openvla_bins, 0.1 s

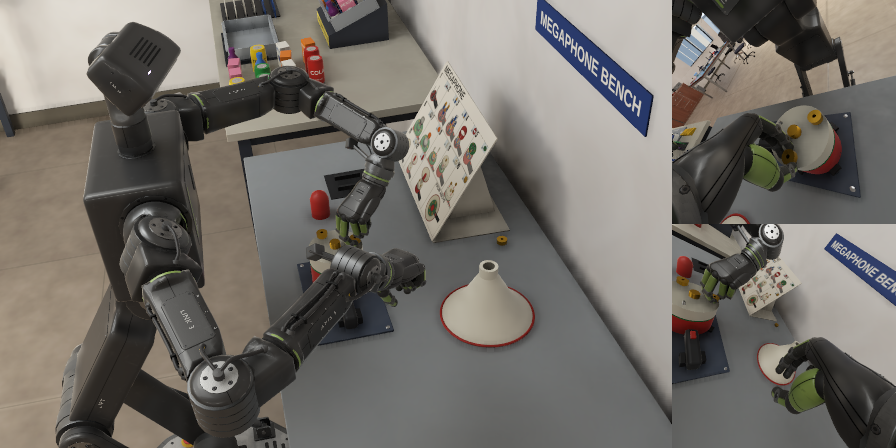R 114 128 1436, 20 67 71, 55 -68 49, 19, tips 15 30 124, 24 64 125, 6 64 125, -10 40 66, -21 39 59. L 43 30 1718, 8 80 59, 73 -45 51, 14, tips 17 -29 124, 25 -60 125, 6 -57 124, -9 -41 57, -21 -40 52. Base. Camera 1163, -8 -80 -59

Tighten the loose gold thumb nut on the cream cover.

128 128 128 128 128 128 52 128 128 128 128 128 128 128 128 128 128 128 128 128 128 128 128 128 128 129 145 140 1 128 128 128 128 128 128 128 128 128 127 127 128 128 128 128 128 128 128
